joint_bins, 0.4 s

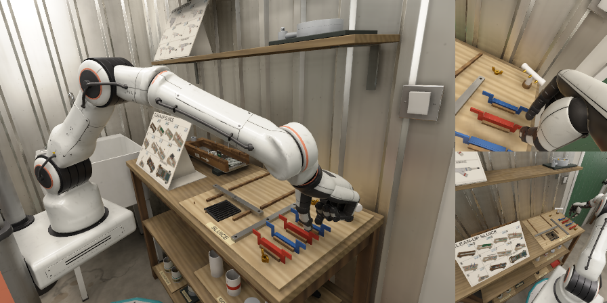R joints 79 42 72 29 66 -93, 343 -650 91, 13 13 -98, 90 -42 7, 4, tips 21 48 177, 23 85 178, 9 62 106, -14 57 94, -30 55 85. Torso joints 478. Base. Camera -213 -814 483, 75 57 -33, 58 -81 -7

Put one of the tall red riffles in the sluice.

127 128 130 130 126 127 7 128 128 128 128 128 128 128 128 128 128 128 128 128 128 128 128 128 128 128
